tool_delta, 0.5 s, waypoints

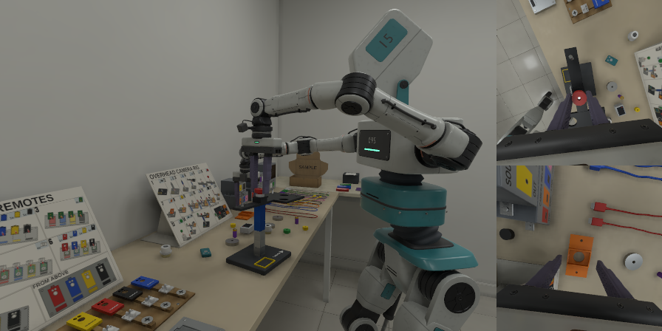R -9 369 1424, 0 100 0, 92 0 -40, 86. L 37 191 930, -3 100 -4, -79 0 62, 35. Base. Camera 429, 0 12 99, 100 0 0

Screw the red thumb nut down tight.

R500500500500500500499 L500499500501500622494 B500500500
